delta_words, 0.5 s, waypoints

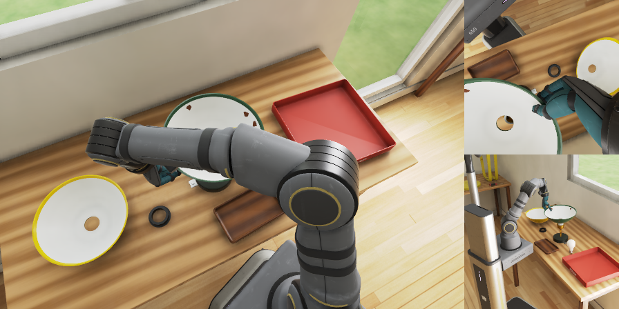R -109 583 280, 56 59 58, -41 81 -42, 0, tips 13 34 104, 19 47 105, 6 45 106. Base. Camera 797, 1 88 47, 100 -1 0

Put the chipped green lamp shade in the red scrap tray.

R right 174 up 23 away 67 ccw 9 open 1t501513495i499493498m499492495 B500500500
